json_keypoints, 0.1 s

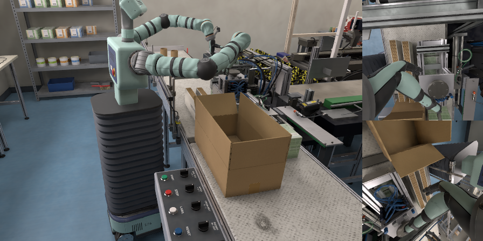R 529 -253 366, 64 47 -61, -76 26 -60, 81, tips 13 -10 103, 18 89 104, 3 90 105. L 609 16 376, 49 -73 -47, 27 -39 88, 81, tips 13 10 103, 18 -89 104, 3 -90 105. Base. Camera -284 -1454 780, 34 82 -46, 92 -38 0
{"right": {"points": [451.9, -309.7, 438.6, 566.9, -266.1, 396.2, 490.9, -240.3, 335.6], "thumb": [12.7, -10.4, 103.3], "index": [17.8, 89.0, 104.3], "middle": [3.4, 89.7, 104.8]}, "left": {"points": [549.5, 103.6, 432.1, 622.0, -3.8, 420.3, 595.3, 35.1, 331.4], "thumb": [12.7, 10.5, 103.3], "index": [17.8, -89.1, 104.2], "middle": [3.4, -89.6, 105.2]}, "base": [0.0, 0.0, 0.000]}

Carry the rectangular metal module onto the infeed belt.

{"right": {"points": [465.8, -307.5, 435.6, 577.4, -250.2, 400.8, 503.9, -236.3, 333.5], "thumb": [12.6, -10.3, 103.3], "middle": [3.3, 89.5, 104.9]}, "left": {"points": [549.6, 103.5, 432.1, 622.0, -4.0, 420.2, 595.3, 34.9, 331.4], "thumb": [12.8, 10.3, 103.3]}, "base": [0.0, 0.1, 0.000]}
